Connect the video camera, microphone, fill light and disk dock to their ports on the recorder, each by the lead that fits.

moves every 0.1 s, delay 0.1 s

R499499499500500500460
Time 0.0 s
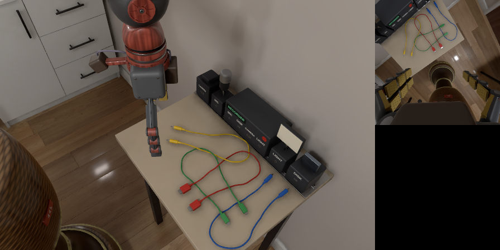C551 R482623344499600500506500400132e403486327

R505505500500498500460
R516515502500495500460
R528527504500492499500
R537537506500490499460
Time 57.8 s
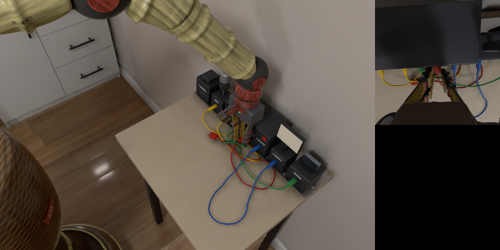C551 R538695389503600503558500418020e463555358

hold
hold
R508495504
R510494507
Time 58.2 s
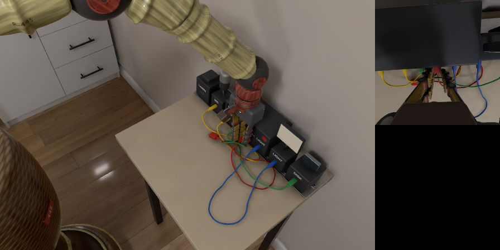C551 R539695389503600503558500418020e463555358

R513493508502500497500
R514493509503500496500
R512493508
R511493507
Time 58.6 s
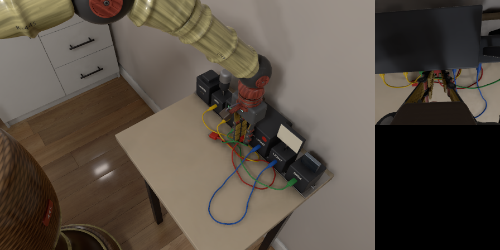C551 R540695390503600503558501418020e464557358

R505496502502500496500
R499499498501500498500
R497499497
hold
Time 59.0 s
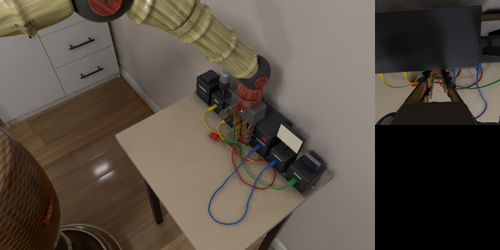C551 R540695390504600503558500419020e464555358

hold
R498499498500501500512
R498499499
hold
hold
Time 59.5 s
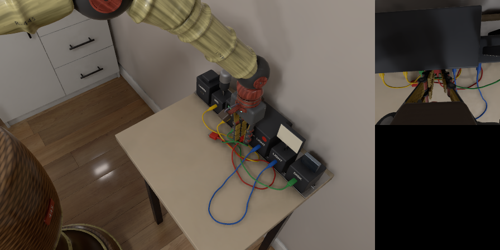C551 R540695390504600503558500418020e463555358

hold
R499496499
R494484497500498500500
R488473495500493500500
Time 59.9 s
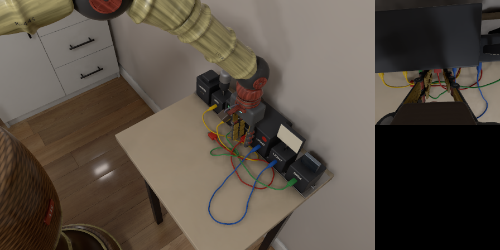C551 R539695389504600503558500418032e462552357

R481476499500481500500
R476489504499469500500
R476497507499464500500
R478498508499463501500
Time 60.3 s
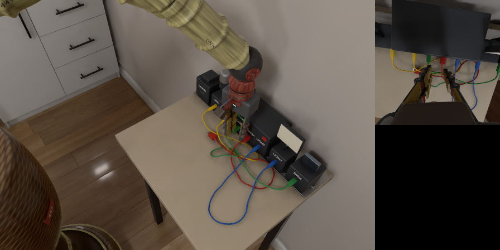C551 R531688390504600504582499443032e458544358

R477498507500462501500
R476498507500462500500
R476498507500463500500
R475498507499463500500
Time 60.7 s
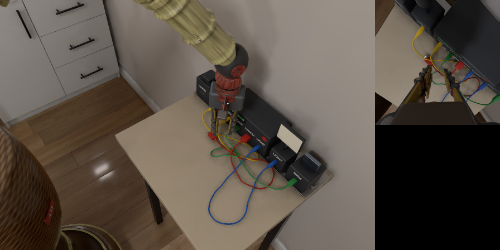C551 R521688393501600505600500496032e454540360

R477499507499463500500
R477500507499463500500
R477506507500463500500
R478511506500466500500
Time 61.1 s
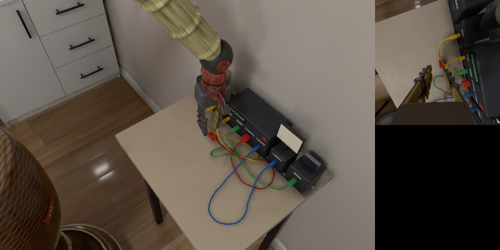C551 R511688397499600503586500550032e451538363

R485517504500476500500
R492519502500486500500
R495513500
R498503499500499500500
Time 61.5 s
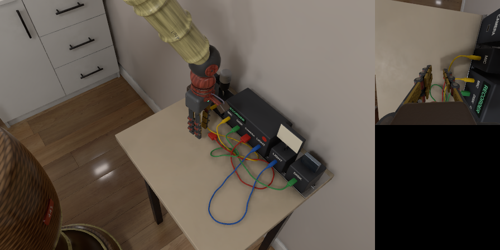C551 R505697398497600502566500575032e451543366

hold
hold
hold
hold
